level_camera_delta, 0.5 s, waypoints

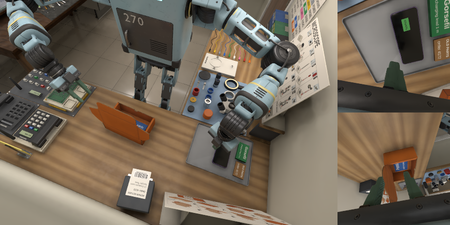R -329 643 476, 57 78 -26, 41 0 91, 43. L 253 719 287, -1 100 0, 61 0 -79, 0. Base. Camera 1612, 6 85 53, 100 -7 0

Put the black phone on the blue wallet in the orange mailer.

R500500500 L535523504500468500556 B500500500
